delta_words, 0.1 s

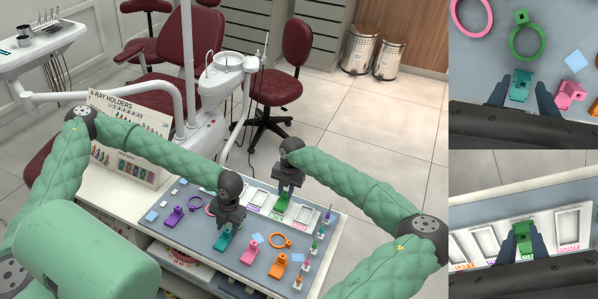R 233 985 930, 0 100 0, 89 0 -46, 24. L 21 995 774, -1 100 0, 87 1 -49, 45. Base. Camera 1055, 1 64 77, 100 -1 0

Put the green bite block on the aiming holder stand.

R down 5 close 7 L down 7 tipaway 0
